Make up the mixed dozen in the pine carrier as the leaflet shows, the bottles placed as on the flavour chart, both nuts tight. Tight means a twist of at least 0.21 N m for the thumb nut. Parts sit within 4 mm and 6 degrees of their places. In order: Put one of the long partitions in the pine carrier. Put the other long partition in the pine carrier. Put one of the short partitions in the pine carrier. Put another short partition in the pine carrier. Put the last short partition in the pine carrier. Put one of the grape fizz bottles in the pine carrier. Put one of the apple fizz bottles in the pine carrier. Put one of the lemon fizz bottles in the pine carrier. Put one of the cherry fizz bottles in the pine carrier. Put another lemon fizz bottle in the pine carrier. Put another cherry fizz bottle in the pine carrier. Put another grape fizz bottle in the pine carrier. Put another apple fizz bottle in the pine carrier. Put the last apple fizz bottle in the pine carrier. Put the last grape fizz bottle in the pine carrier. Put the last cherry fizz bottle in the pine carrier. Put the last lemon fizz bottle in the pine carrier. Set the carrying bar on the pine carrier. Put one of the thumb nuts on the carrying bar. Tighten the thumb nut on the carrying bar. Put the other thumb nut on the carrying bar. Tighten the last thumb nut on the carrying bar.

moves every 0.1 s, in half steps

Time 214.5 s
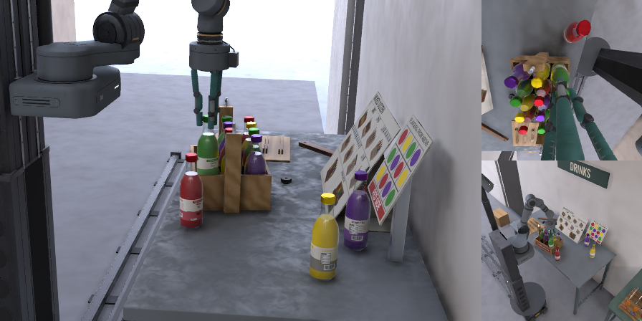C518 R482605660500600500435500424029e447486677

R500548500
R497546500
R497538500
R499528501
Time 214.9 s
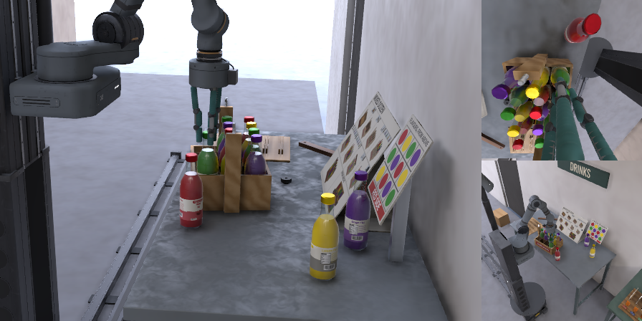C518 R482614660500600500435500424029e454490674

R500516500
R500506500
R500502500
R500502500
hold
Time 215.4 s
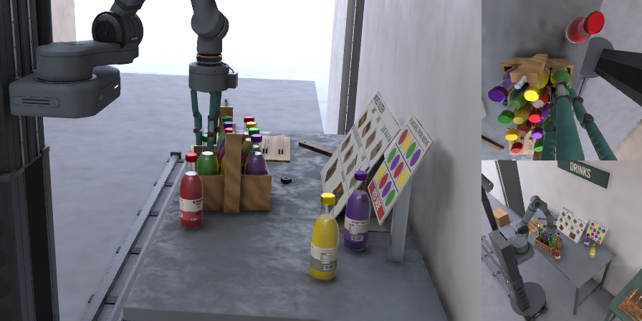C518 R482616660500600500435500424029e456491673

hold
R500498500
hold
hold
R500498500
R500500500500500500521
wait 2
